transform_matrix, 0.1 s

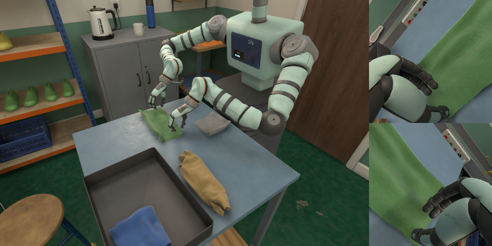R 519 -134 29, 4 0 -100, 100 7 4, 27, tips 13 20 104, 18 58 105, 4 59 105. L 523 66 30, 4 -1 -100, -100 7 -4, 27, tips 13 -19 104, 17 -59 105, 3 -59 105. Base. Camera 858 672 576, -41 -68 -60, -85 52 -1
right matrix: -0.069 0.997 0.043 0.519 0.998 0.069 -0.002 -0.134 -0.005 0.043 -0.999 0.029; gripper: 0.027; thumb: 0.013 0.020 0.104; index: 0.018 0.058 0.105; middle: 0.004 0.059 0.105
left matrix: -0.068 -0.997 0.043 0.523 -0.998 0.068 -0.009 0.066 0.007 -0.044 -0.999 0.030; gripper: 0.027; thumb: 0.013 -0.019 0.104; index: 0.017 -0.059 0.105; middle: 0.003 -0.059 0.105
base: 0.000 0.000 0.000

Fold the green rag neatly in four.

right matrix: -0.069 0.996 0.049 0.521 0.998 0.069 -0.001 -0.134 -0.005 0.048 -0.999 0.020; thumb: 0.013 0.019 0.105; index: 0.018 0.059 0.105
left matrix: -0.069 -0.996 0.052 0.525 -0.998 0.068 -0.010 0.066 0.006 -0.053 -0.999 0.022; thumb: 0.012 -0.020 0.104; index: 0.018 -0.059 0.105
